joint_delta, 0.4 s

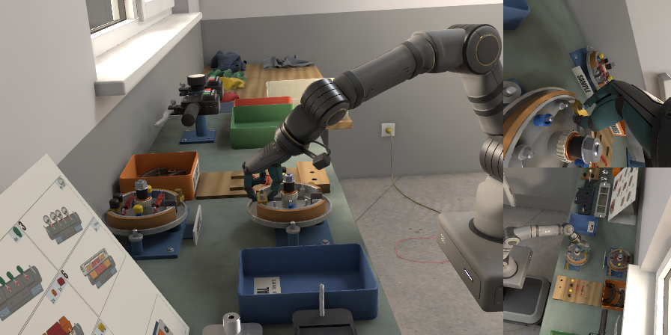R joints -14 22 10 85 -44 49 39, 573 123 67, 4 -31 -95, 100 1 3, 7, tips 13 26 104, 14 52 105, 5 38 53. Torso joints 410. Base. Camera 569 1071 463, 2 -94 -34, -100 0 -5

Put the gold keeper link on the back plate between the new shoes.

R500500500500500500500503t500497500i500503500m500500500
